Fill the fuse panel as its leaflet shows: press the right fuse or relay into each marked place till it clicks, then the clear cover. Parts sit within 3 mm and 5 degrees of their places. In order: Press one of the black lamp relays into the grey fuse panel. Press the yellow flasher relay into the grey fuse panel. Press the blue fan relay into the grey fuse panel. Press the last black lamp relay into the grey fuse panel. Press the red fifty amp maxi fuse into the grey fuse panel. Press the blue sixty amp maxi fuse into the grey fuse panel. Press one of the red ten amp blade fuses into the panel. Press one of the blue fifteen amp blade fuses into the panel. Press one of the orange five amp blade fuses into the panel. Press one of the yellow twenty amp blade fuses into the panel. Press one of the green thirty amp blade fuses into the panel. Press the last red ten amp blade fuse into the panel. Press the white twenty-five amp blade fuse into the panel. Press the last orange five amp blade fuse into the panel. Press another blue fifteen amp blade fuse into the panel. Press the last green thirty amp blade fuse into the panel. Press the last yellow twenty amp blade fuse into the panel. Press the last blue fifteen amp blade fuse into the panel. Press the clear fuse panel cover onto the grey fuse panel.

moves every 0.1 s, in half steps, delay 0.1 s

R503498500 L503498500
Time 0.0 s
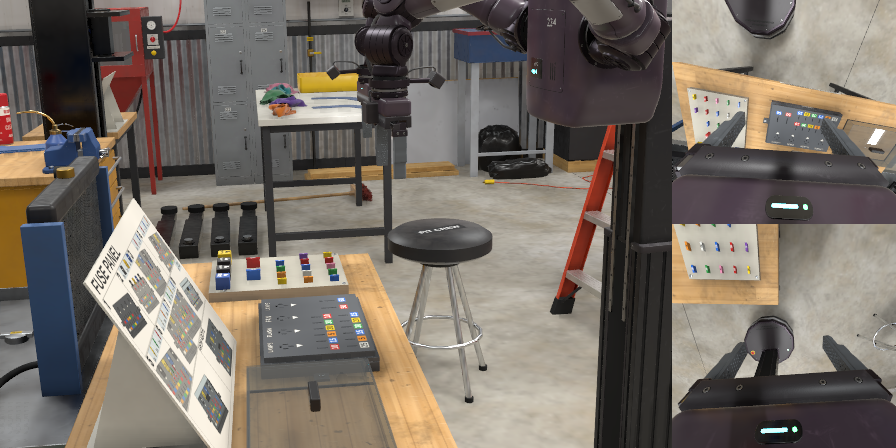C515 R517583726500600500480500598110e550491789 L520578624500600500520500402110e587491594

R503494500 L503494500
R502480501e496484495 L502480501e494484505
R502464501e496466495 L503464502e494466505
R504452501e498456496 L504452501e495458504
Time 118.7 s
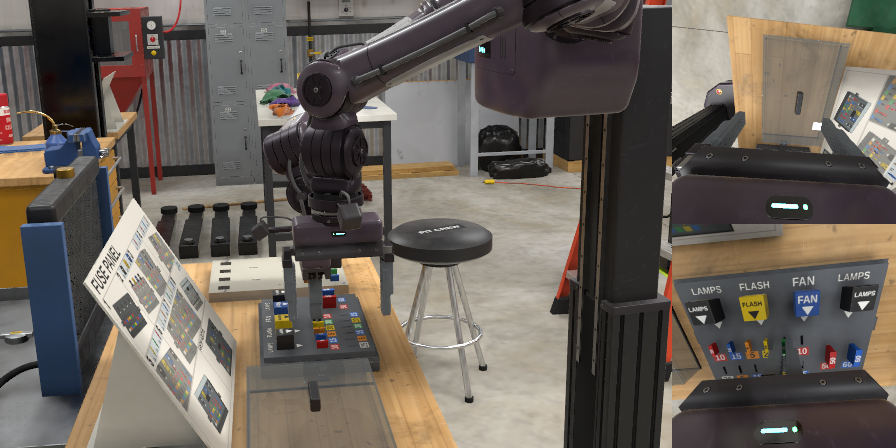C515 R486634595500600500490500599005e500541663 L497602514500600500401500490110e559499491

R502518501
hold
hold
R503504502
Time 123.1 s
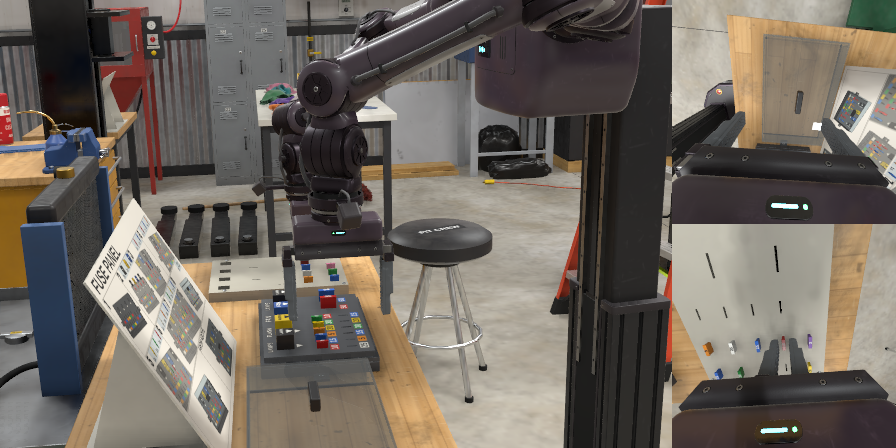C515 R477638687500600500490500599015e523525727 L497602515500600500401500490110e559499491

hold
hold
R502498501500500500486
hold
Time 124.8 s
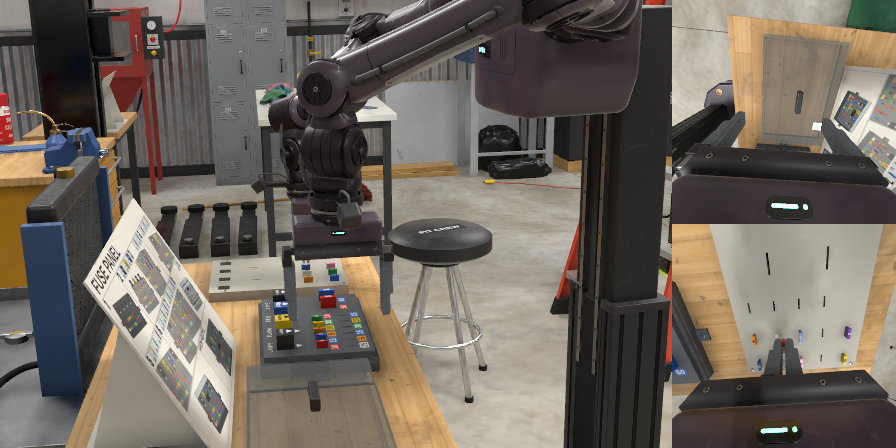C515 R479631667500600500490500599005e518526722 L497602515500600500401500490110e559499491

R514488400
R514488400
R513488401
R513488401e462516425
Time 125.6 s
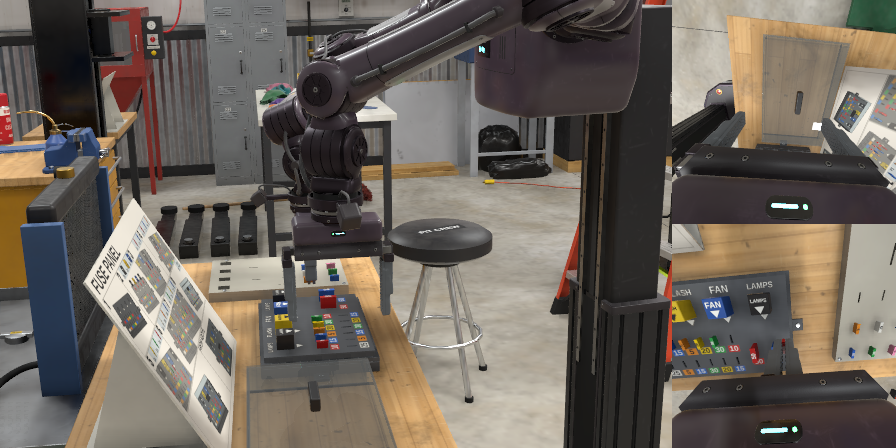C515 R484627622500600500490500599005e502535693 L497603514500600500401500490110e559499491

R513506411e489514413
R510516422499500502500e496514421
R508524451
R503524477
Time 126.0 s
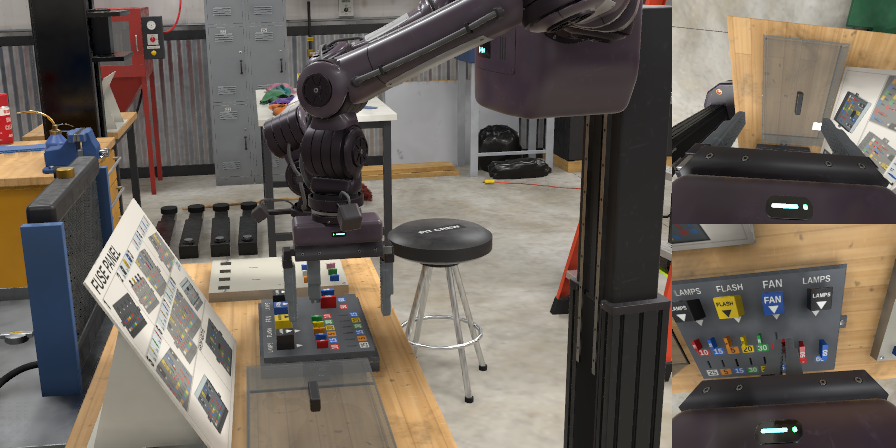C515 R486630603500600500490500599005e499538674 L497603514500600500401500490110e559499491

R502514494
hold
hold
hold
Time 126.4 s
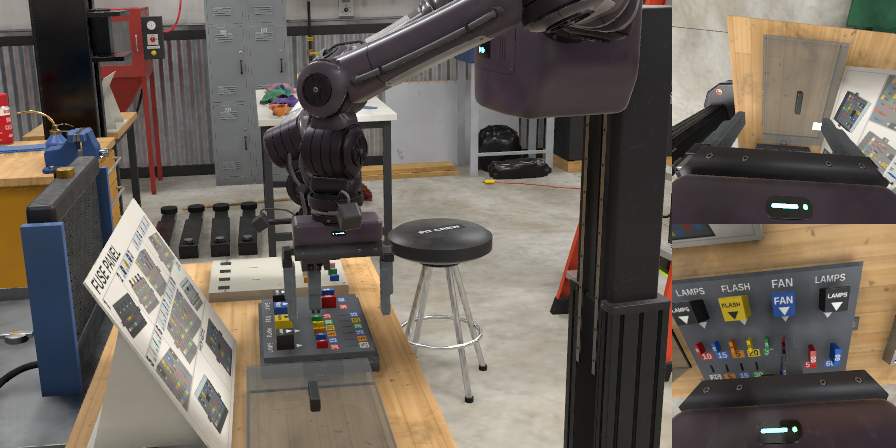C515 R486632602500600500490500599005e499540670 L497602514500600500401500490110e559499491

R502504501
R500508503
R502512504
R502514504
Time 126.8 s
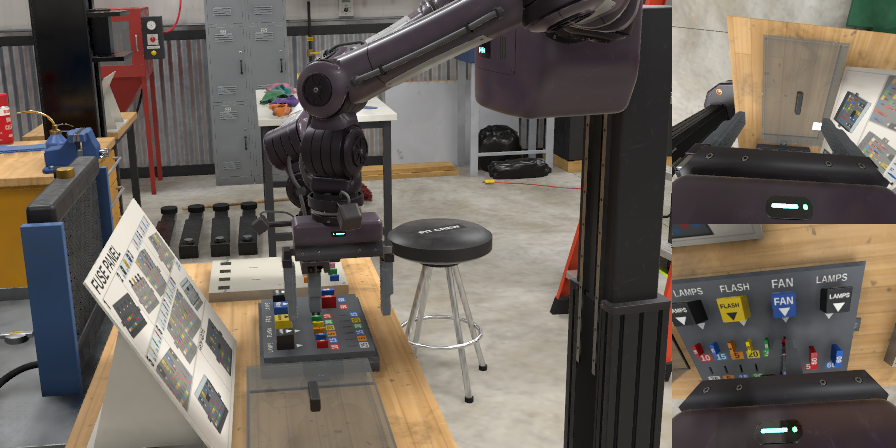C515 R486634601500600500490500599005e499540670 L497603514500600500401500490110e559499491

R503516502
R503518502
R503516502
hold
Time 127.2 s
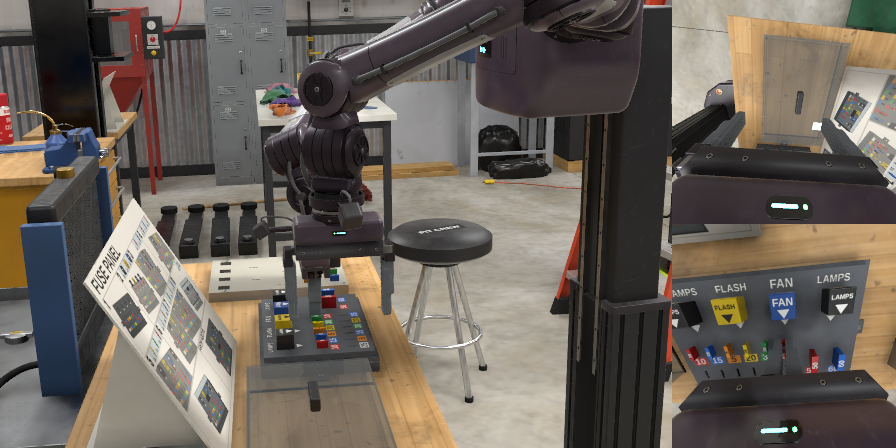C515 R486636602500600500490500599005e500541670 L497602514500600500401500490110e559499491

R503504502
R503498502
hold
hold
hold
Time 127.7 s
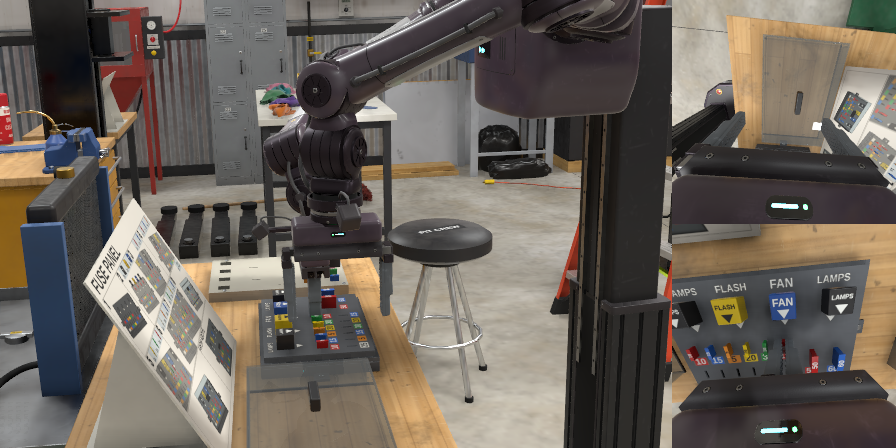C515 R486636602500600500490500599005e500541670 L497603514500600500401500490110e559499491

hold
hold
R503498502
hold
hold
R503498502500500500510
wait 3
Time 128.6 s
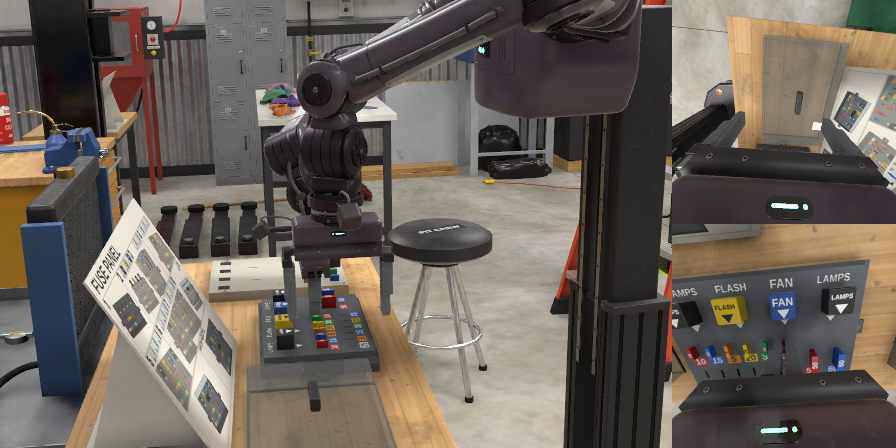C515 R486636602500600500490500599005e500541670 L497603514500600500401500490110e559499491

hold
hold
hold
hold
R500488503
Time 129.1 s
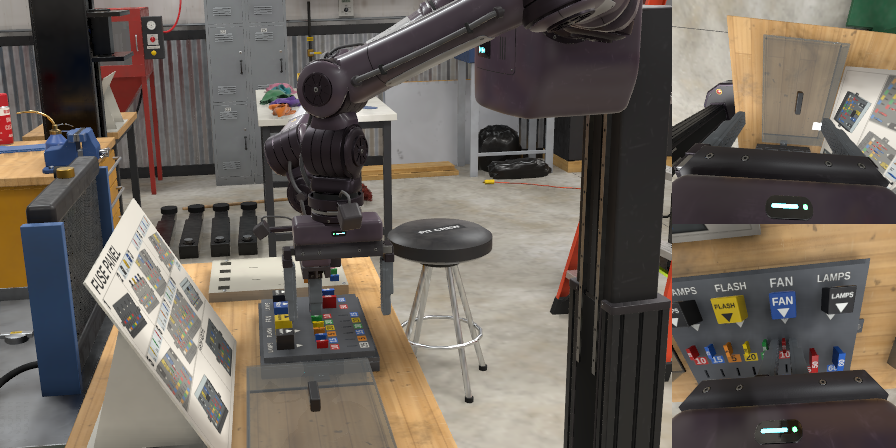C515 R486636602500600500490500599015e500541670 L497602514500600500401500490110e559499491

R500470503
R501464516
R498474539
R495484565
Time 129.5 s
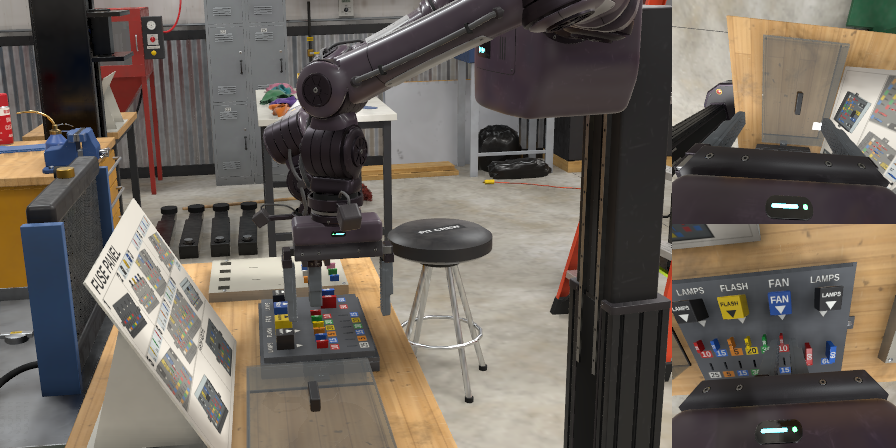C515 R486630604500600500490500599015e499539672 L497603514500600500401500490110e559499491

R493492588e505486572
R491500599e510482581
R490502604e516482583
R491502607e523482581
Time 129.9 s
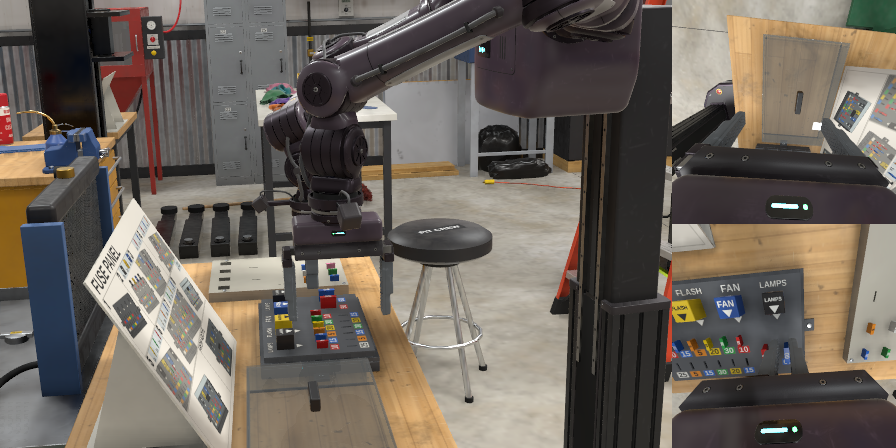C515 R484629623500600500490500599015e501536688 L497602515500600500401500490110e559499491

R491504607
R491506607
R491508607
R492508602
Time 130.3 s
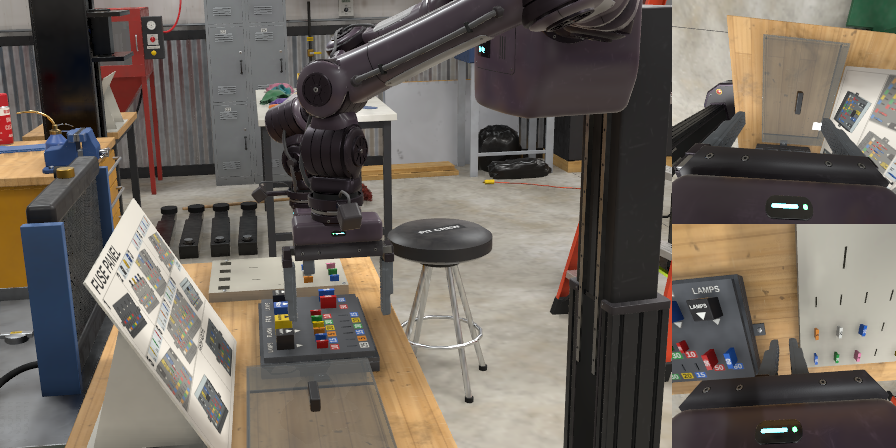C515 R481630647500600500490500599015e508532707 L497602514500600500401500490110e559499491

R492510595
R494512576
R496514550
R499512527
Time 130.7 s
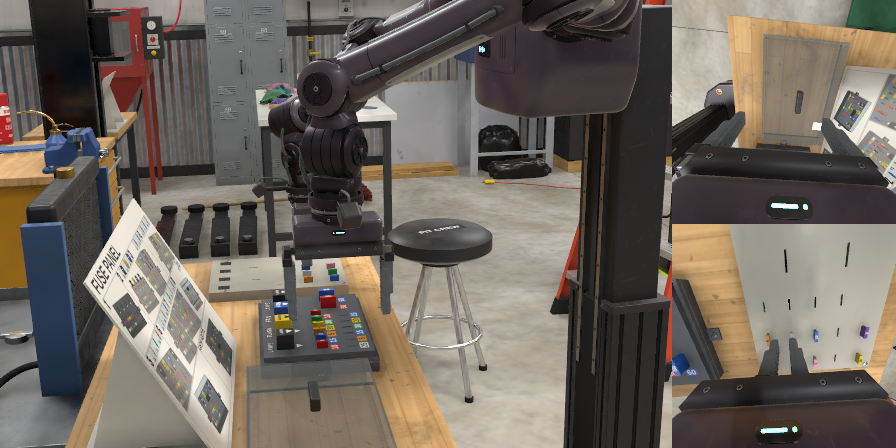C515 R480633666500600500490500599015e516528719 L497602515500600500401500490110e559499491

R501506508
hold
hold
hold
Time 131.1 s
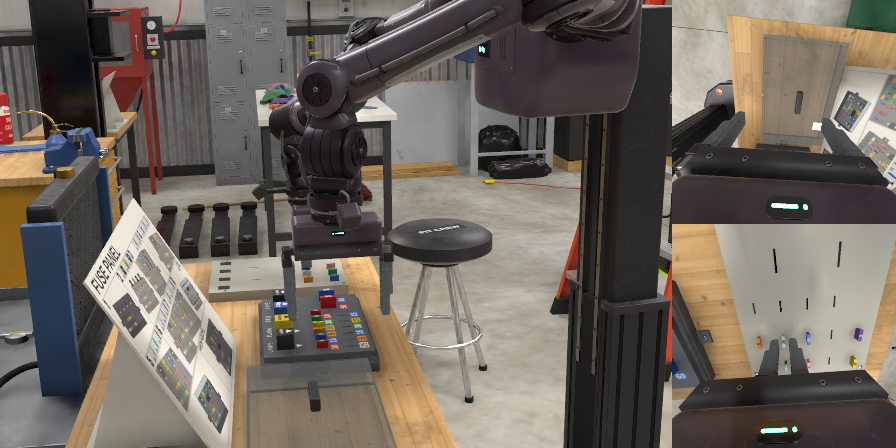C515 R479635668500600500490500599015e517528721 L497602514500600500401500490110e559499491

R502498501
hold
R500498500
hold
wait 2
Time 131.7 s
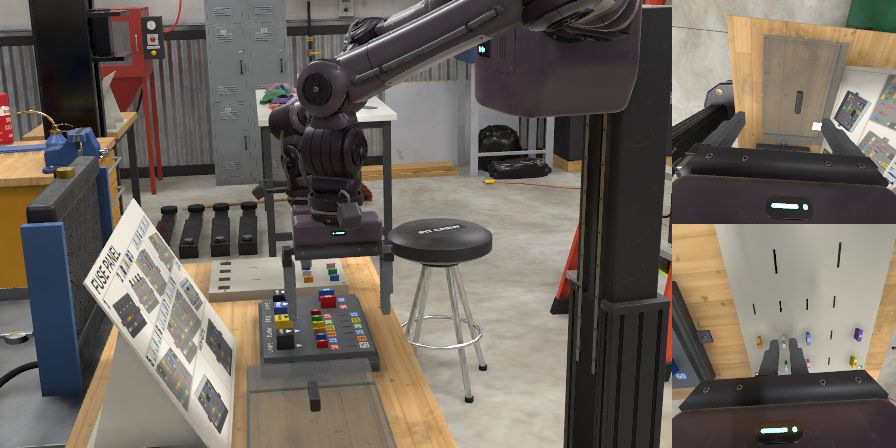C515 R479634668500600500490500599015e517528720 L497602515500600500401500490110e559499491

R503510500e490500490
R503520500
R500522500
R502518501
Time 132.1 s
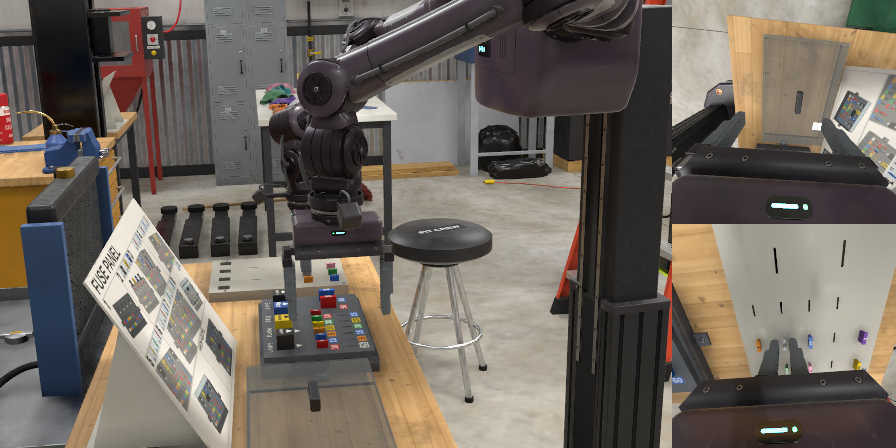C515 R479637667500600500490500599015e516528719 L497602515500600500401500490110e559499491

R503508500
hold
hold
R502500501500500500486
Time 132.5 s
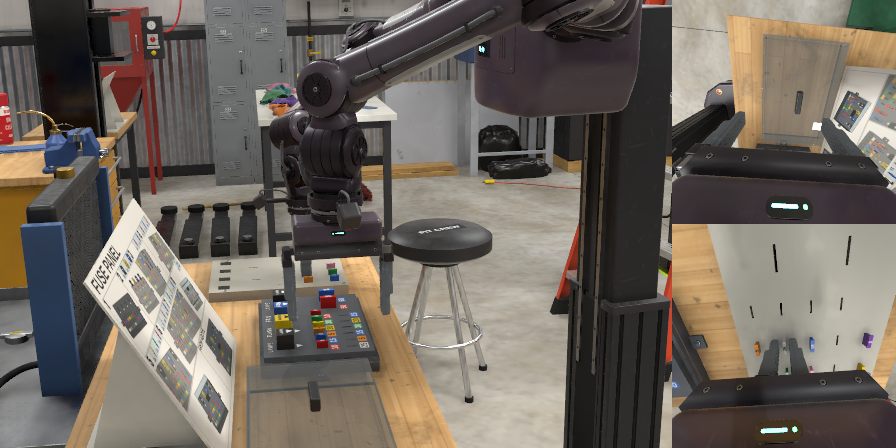C515 R479639667500600500490500599015e516530719 L497602515500600500401500490110e559499491

R502500501
hold
hold
hold
hold
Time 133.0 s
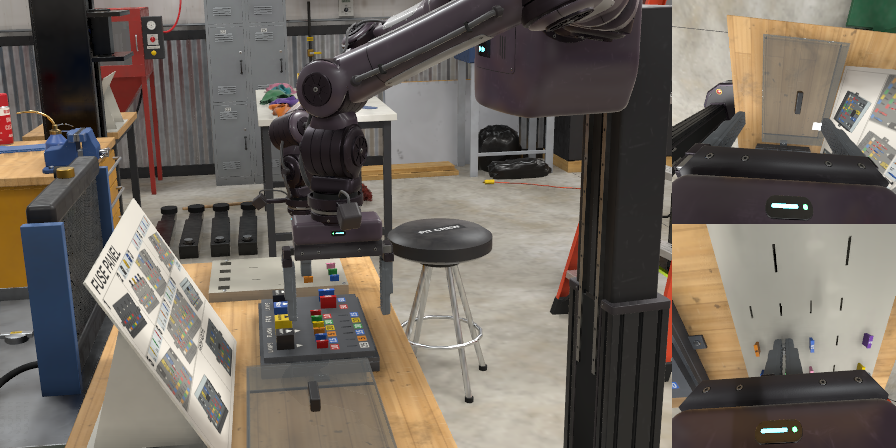C515 R479639667500600500490500599005e516530719 L497602515500600500401500490110e559499491

R503496500
R503480500
R502466497
R506468472
R514476443
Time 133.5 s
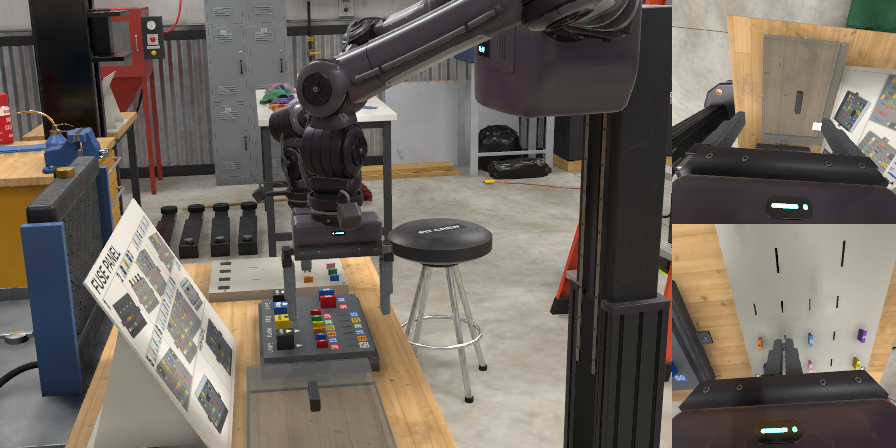C515 R480635666500600500490500599005e517528720 L497602515500600500401500490110e559499491

R521480420
R524482407
R524482400e459518435
R524482400e458514430
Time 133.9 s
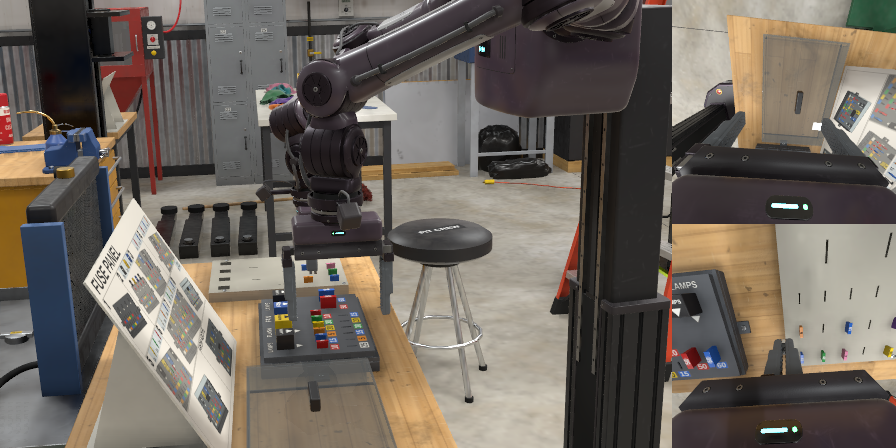C515 R484631648500600500490500599005e511531712 L497602515500600500401500490110e559499491

R523484402
R525486403
R525488403
R526492401
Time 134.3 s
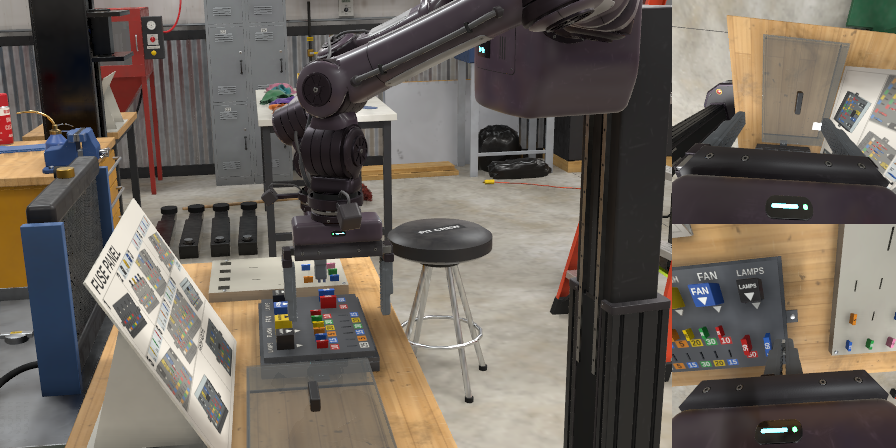C515 R488627625500600500490500599005e503535696 L497602514500600500401500490110e559499491

R526498401
R525502403e487510402
R525504403
R525504403
